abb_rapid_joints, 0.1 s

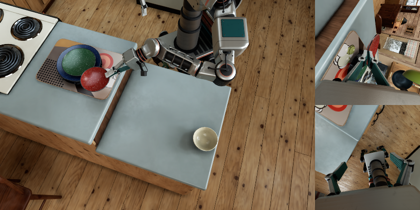R joints 126 4 -96 92 -88 104 -127, 416 52 365, 0 0 -100, 0 -100 0, 144. L joints 64 62 -63 118 46 -64 -15, 700 324 274, 89 -11 -44, 44 -7 90, 3. Torso joints 278. Camera 762 1001 1288, -18 -38 -91, -90 44 0
T_ROB_R: MoveAbsJ [126.4,3.7,-96.3,92.0,-88.2,103.6,-127.4], vmax, fine, tool0;
T_ROB_R: g_MoveTo 143.9;
T_ROB_L: MoveAbsJ [64.1,62.1,-63.1,117.8,46.4,-64.3,-14.7], vmax, fine, tool0;
T_ROB_L: g_MoveTo 2.6;
Set_torso [278.1];

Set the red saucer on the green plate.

T_ROB_R: MoveAbsJ [126.5,3.7,-96.2,91.9,-88.2,103.7,-127.5], vmax, fine, tool0;
T_ROB_R: g_MoveTo 144.0;
T_ROB_L: MoveAbsJ [69.2,56.5,-66.0,112.9,51.6,-58.3,-25.1], vmax, fine, tool0;
T_ROB_L: g_MoveTo 0.0;
